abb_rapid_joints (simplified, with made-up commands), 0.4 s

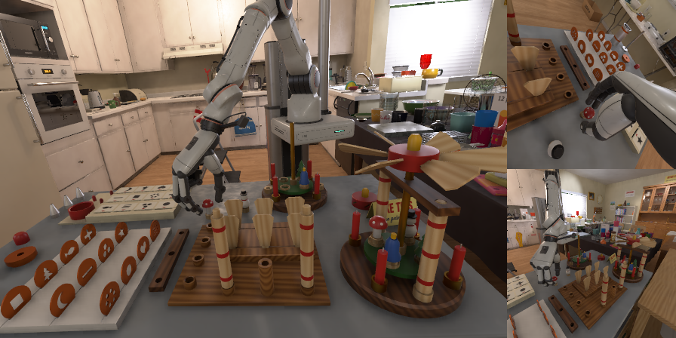R joints 45 38 96 -40 28 48, 512 -488 51, -5 14 -99, 30 -94 -15, 43, tips 21 34 177, 34 99 178, 9 99 178, -14 57 93, -30 56 85. Torso joints 540. Base. Camera 1154 -481 371, -92 19 -35, 23 97 -8
MoveAbsJ [45.0,37.7,96.3,-40.2,27.6,48.4], v10, fine, tool0;
g_MoveTo 43.4;
Set_thumb [21.1,34.0,176.8];
Set_index [33.8,98.7,177.9];
Set_middle [9.3,98.7,178.2];
Set_ring [-14.0,57.1,93.4];
Set_little [-30.5,55.6,84.6];
Set_torso [540.2];
Set_base [0.0,0.0,0.0];

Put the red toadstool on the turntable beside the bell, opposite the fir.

MoveAbsJ [45.1,37.8,96.4,-40.6,27.2,48.9], v10, fine, tool0;
g_MoveTo 32.2;
Set_thumb [21.1,40.0,176.8];
Set_index [33.8,93.8,177.9];
Set_middle [9.3,92.7,178.2];
Set_ring [-14.0,57.8,92.9];
Set_little [-30.4,55.4,84.6];
Set_base [0.0,-0.1,0.0];
